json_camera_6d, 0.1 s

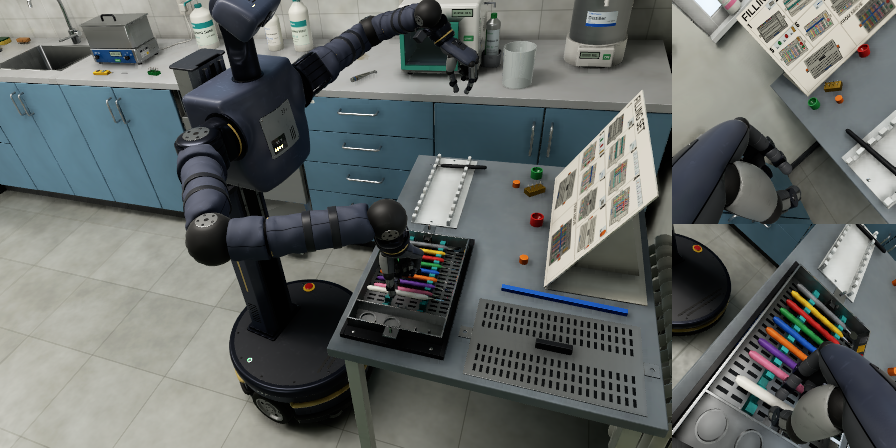R 120 135 1061, 3 93 37, 38 -35 86, 0, tips 15 36 124, 16 58 125, 7 44 66, -10 42 58, -22 41 53. L 352 -379 1425, 12 78 61, -85 -23 47, 5, tips 15 -32 124, 16 -61 126, 7 -43 74, -10 -40 66, -21 -39 60. Base. Camera 1707, -13 -78 -61
{"right": {"position": [0.120, 0.135, 1.061], "rotation": [-0.925, -0.113, 0.363, 0.379, -0.350, 0.857], "gripper": 0.000, "thumb": [0.015, 0.036, 0.124], "index": [0.016, 0.058, 0.125], "middle": [0.007, 0.044, 0.066], "ring": [-0.010, 0.042, 0.058], "little": [-0.022, 0.041, 0.053]}, "left": {"position": [0.352, -0.379, 1.425], "rotation": [-0.505, 0.581, -0.638, -0.854, -0.232, 0.465], "gripper": 0.005, "thumb": [0.015, -0.032, 0.124], "index": [0.016, -0.061, 0.126], "middle": [0.007, -0.043, 0.074], "ring": [-0.010, -0.040, 0.066], "little": [-0.021, -0.039, 0.060]}, "base": [0.000, 0.000, 0.000]}

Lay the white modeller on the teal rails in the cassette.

{"right": {"position": [0.122, 0.141, 1.066], "rotation": [-0.925, -0.113, 0.363, 0.379, -0.348, 0.858], "gripper": 0.000, "thumb": [0.016, 0.043, 0.122], "index": [0.017, 0.053, 0.124], "middle": [0.007, 0.044, 0.066], "ring": [-0.010, 0.041, 0.059], "little": [-0.022, 0.041, 0.052]}, "left": {"position": [0.352, -0.379, 1.425], "rotation": [-0.505, 0.580, -0.638, -0.854, -0.232, 0.465], "gripper": 0.006, "thumb": [0.015, -0.032, 0.124], "index": [0.016, -0.061, 0.126], "middle": [0.007, -0.043, 0.074], "ring": [-0.010, -0.041, 0.066], "little": [-0.021, -0.039, 0.060]}, "base": [0.000, 0.000, 0.000]}
